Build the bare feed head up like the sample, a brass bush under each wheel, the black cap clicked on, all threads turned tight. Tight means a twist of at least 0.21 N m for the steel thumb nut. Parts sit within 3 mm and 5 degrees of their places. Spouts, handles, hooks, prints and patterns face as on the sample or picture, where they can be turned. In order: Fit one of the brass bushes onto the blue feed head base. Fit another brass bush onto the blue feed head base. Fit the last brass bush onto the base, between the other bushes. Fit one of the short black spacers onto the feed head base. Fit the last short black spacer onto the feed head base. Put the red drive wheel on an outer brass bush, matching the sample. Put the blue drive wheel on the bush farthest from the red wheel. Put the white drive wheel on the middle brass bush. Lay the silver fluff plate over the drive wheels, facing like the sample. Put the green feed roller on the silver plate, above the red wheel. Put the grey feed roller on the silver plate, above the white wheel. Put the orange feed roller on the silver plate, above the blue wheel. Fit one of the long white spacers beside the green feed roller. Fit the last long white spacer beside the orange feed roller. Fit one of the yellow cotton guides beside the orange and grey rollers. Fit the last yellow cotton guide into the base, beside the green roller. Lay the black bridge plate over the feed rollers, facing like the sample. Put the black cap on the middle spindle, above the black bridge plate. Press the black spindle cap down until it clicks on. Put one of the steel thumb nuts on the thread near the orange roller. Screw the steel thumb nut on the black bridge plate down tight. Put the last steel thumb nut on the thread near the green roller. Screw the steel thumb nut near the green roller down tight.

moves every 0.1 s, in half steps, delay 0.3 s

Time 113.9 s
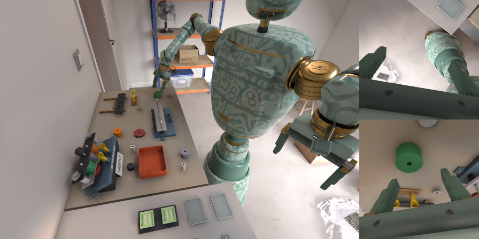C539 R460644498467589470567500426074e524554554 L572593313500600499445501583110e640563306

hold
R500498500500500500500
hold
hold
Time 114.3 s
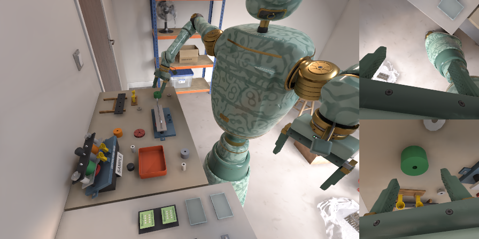C539 R460645499466589470566500425074e524554554 L572593313500600499445501583110e640563306

R498516502500500500492
R495534505500500500488e484518499
R495540505e482522498
R498538502
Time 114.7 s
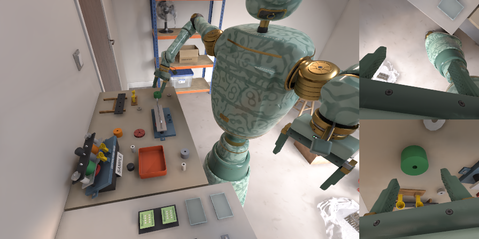C539 R460646499466589470566500425066e523554554 L572593313500600499445501583110e640563306

R502530500
R502518500
R500508500
R500502500
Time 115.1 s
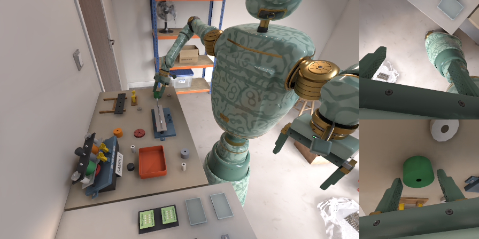C539 R459654499466589470566500425062e519558554 L572593313500600499445501584110e640563306

hold
R500498500500500500483
hold
hold
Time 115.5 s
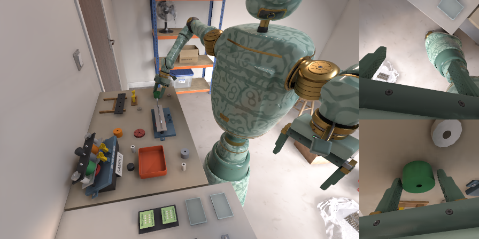C539 R459655499466589470566500425062e519559554 L572593313500600499445501583110e640563306

hold
R502496500500498500493
R502476500500496500500
R501454496500492500500
R502430482500484500500e524474503
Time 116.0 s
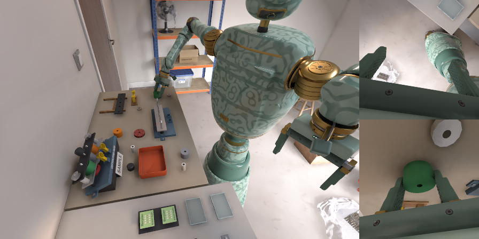C539 R459655499466589470566500425051e519558554 L572593313500600499445501583110e640563306

R506414464500478500500
R510418443498476500500
R512432425498474500500
R513448411500474500500
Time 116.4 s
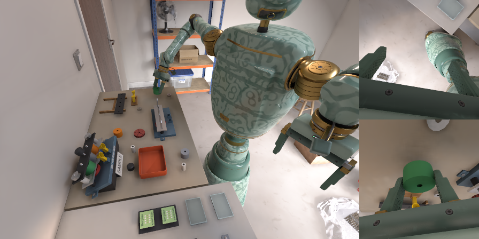C539 R460641496469589467574500432050e523553554 L572593313500600499445501583110e640563306

R515460403500474500500
R515466399498474500500
R515468399498474500500
R517468399498476500500
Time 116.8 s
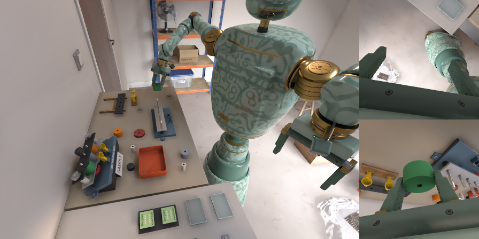C539 R463629478476589462585500448050e517553552 L572593313500600499445501583110e640563306

R517468401500476500500
R517468401500474500500
R515468401498474500500
R515468399498476500500
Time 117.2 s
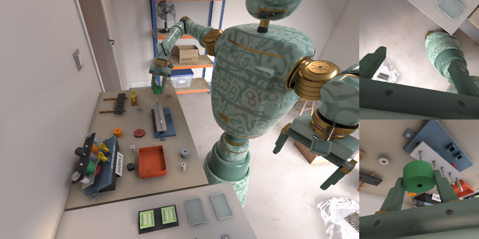C539 R467622456484589458593500464050e502560546 L572593313500600499445501583110e640563306

R515470401500476502500e419534421
R516484405500476502500
R517502412498478500500
R513530431498486500500
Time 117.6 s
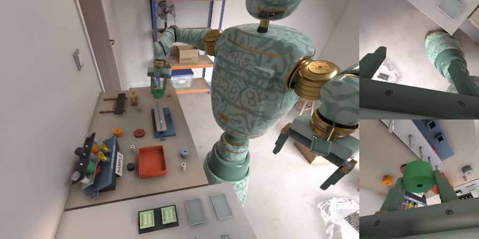C539 R471615435492589456598500483050e484569531 L572593313501600499445501583110e640563306

R508552455
R505556478
R503548495
R502530502
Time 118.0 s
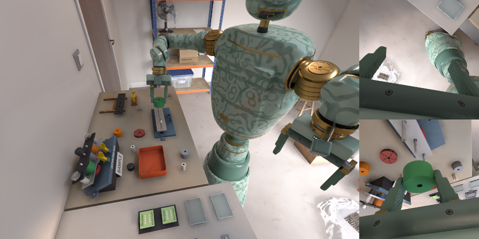C539 R473621420497589455600500494050e474576517 L572593313500600499445501584110e640563306

R502514502
R500506502
hold
hold
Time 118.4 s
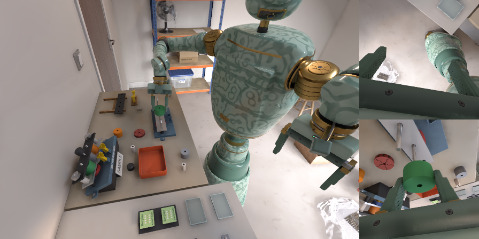C539 R473628419497589454600500493050e474579516 L572593313500600499445501583110e640563306

R500500500
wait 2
R501506506
R499512512
R500516510
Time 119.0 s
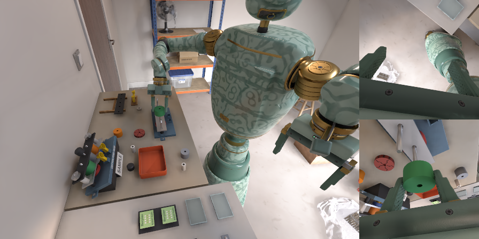C539 R473628419497589455600500493050e474579516 L572593313500600499445501583110e640563306

R501516504
R502520500
R500526500
R502540500
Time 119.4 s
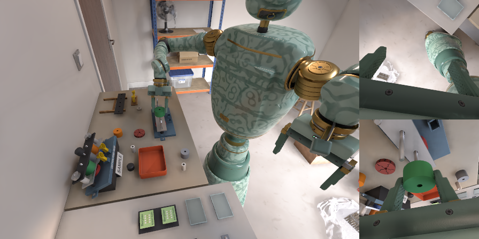C539 R473632420497589455600500493050e475580518 L572593313500600499445501583110e640563306

R502550500
R502542502
R502526500
R502512500
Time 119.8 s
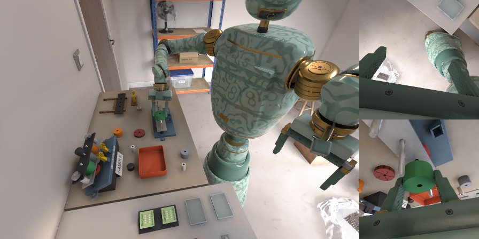C539 R473640420497589455600500493050e476584517 L572593313500600499445501583110e640563306

hold
hold
R502502500500498498510
hold
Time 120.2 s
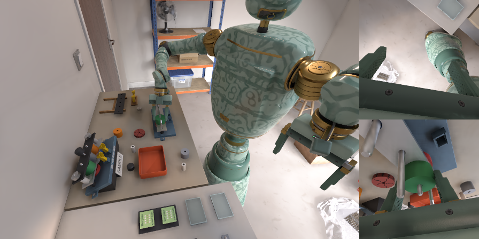C539 R473643420496589454600500493051e477585517 L572593313500600499445501583110e640563306

R502502500500500500500
hold
R500486502
R498462502
R500436498506498499500
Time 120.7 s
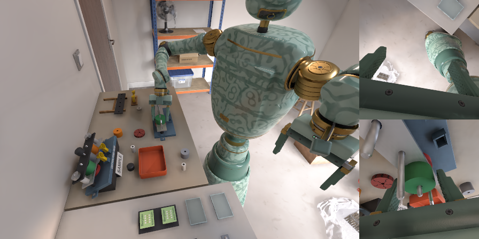C539 R473644420497589454600500494061e477585517 L572593313500600499445501583110e640563306

R505416495515496499500
R517420477521492498500
R533442450527490500500e450472399
R546478430531488500500e449478364
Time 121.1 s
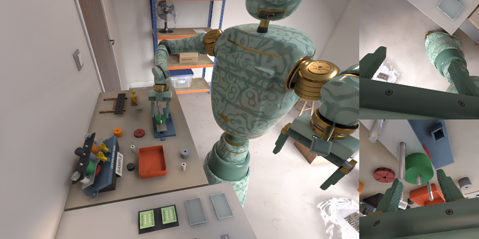C539 R473634420498590457600500495061e474580515 L572593313500600499445501583110e640563306

R552514421531488500500
R554538421531488500500
R553544423528488502500
R553544423528488504500
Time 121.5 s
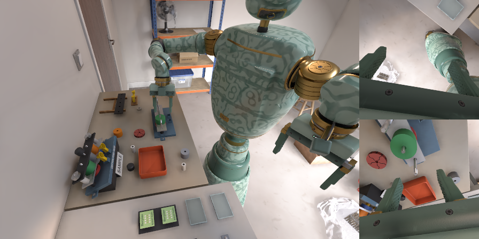C539 R481625409501597476600500502061e465577489 L572593313501600499445501583110e640563306

R553544423528488504500
R551544423528488504500
R551542423528488504500
R545536434523490505500
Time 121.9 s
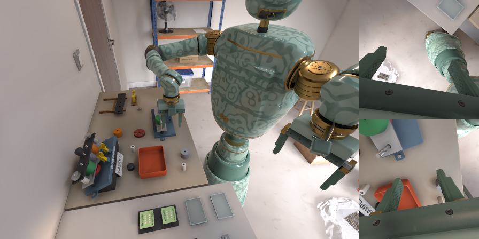C539 R493635392500600498599500511061e467577457 L572593313501600499445501583110e640563306

R533526450516492503500
R521516470510494502500
hold
R502502498
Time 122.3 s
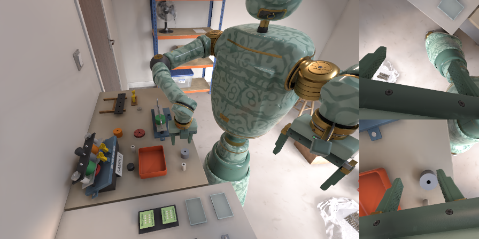C539 R503644377497598518598500519061e480579433 L572593313501600499445501583110e640563306

hold
hold
R503516503498502500493
R507532508498502500490
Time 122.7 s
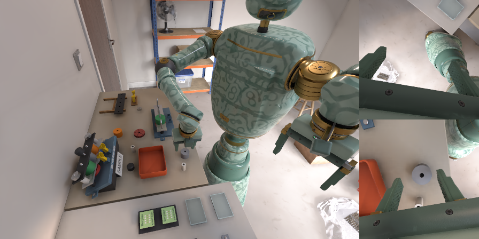C539 R504645375496598521598500521061e482580430 L572593313500600499445501584110e640563306

R507540508500500500500
R503538503
R502530500
R500518500
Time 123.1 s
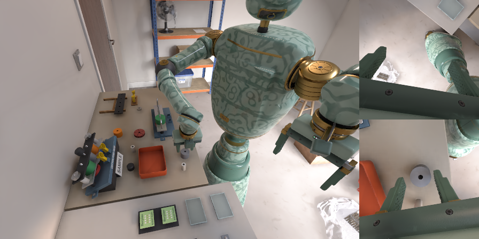C539 R505650375496598520598500520051e482584431 L572593313500600500445501583110e640563306

R500508502
hold
hold
R500498500500500500482
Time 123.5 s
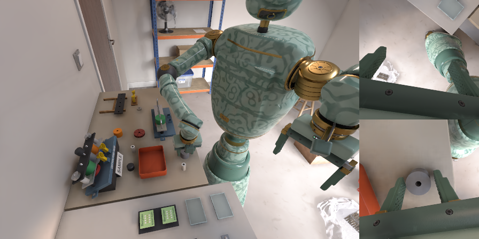C539 R505655375496598520598500520051e483587431 L572593313500600500445501583110e640563306

hold
hold
hold
R500496500500500500493
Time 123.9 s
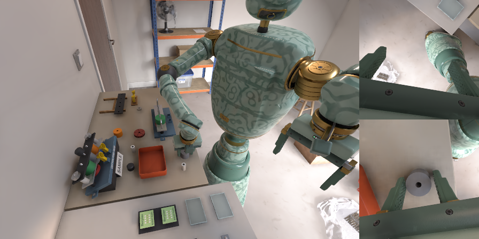C539 R505655376496598520598500520038e483587431 L572593313500600499445501583110e640563306

R500478502500502500504
R499454504500504500500
R493430515500506500500
R484416527500508500500
R473420547500510498500
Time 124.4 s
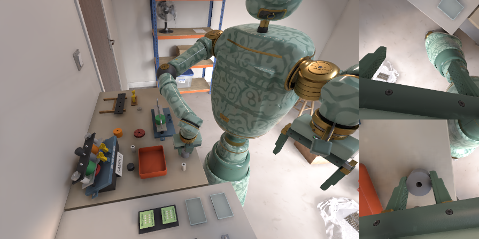C539 R505651376496598520598500519038e482584432 L572593313500600500445501583110e640563306

R464434564502510498500
R455450576502510498500
R451464584502510500500
R451470588502510500500
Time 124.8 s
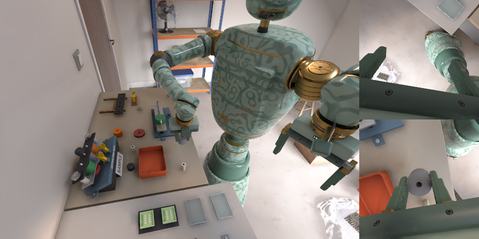C539 R500635385497598520599500512038e473572441 L572593313500600500445501584110e640563306

R451472588502512498500
R451474588502512498500
R451474588502510500500
R451474588502510500500
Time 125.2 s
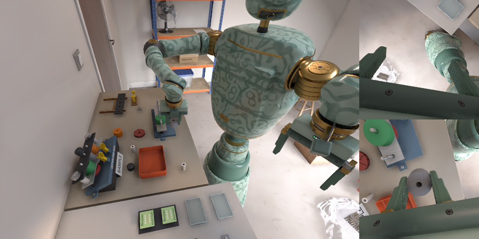C539 R489628403499598520600500505038e465566460 L572593313500600500445501583110e640563306

R451474586502510498500
R452482582500508498500
R457492577500506500500
R469510557502504500500
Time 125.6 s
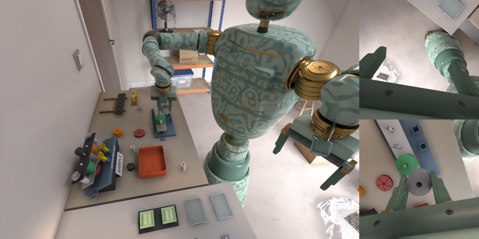C539 R478622421501598520600500497038e463562480 L572593313500600500445501583110e640563306

R483522533
R491520514
R497512503
hold
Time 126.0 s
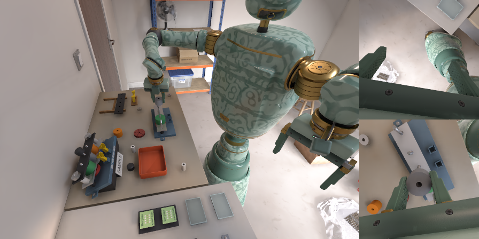C539 R471624433502598520600500494038e464563493 L572593313500600499445501583110e640563306

R500502500
hold
hold
hold
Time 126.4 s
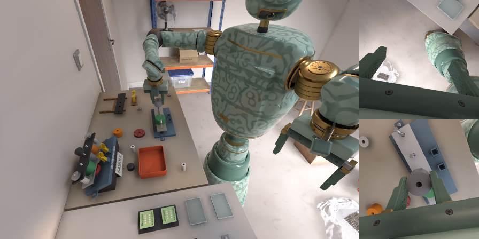C539 R471625433502598521600500494038e465565494 L572593313500600499445501583110e640563306

R502508502
R503518503
R503520503
R502520502
R500534500
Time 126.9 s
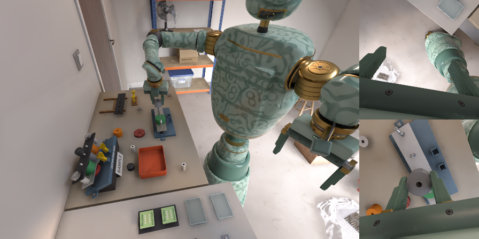C539 R471627433502598521600500494038e465566494 L572593313500600499445501583110e640563306

R500550500
R502556500
R502556500
R502544500
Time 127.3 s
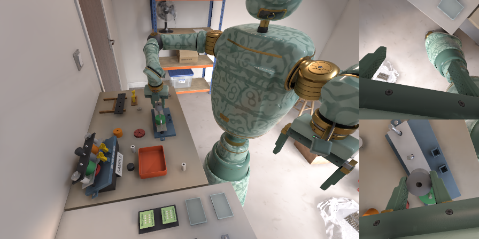C539 R471635433502598521600499494038e465571494 L572593313500600499445501583110e640563306

R502526500
R502510500
hold
R502502500
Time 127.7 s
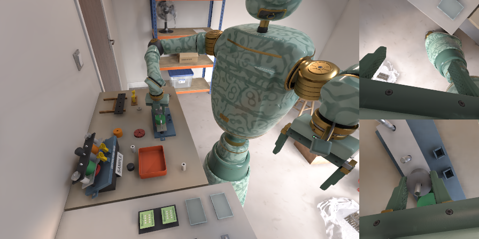C539 R471644433501598521600500494038e465576493 L572593313500600499445501583110e640563306

hold
R502502500500500500510
hold
R500496500
R500474502
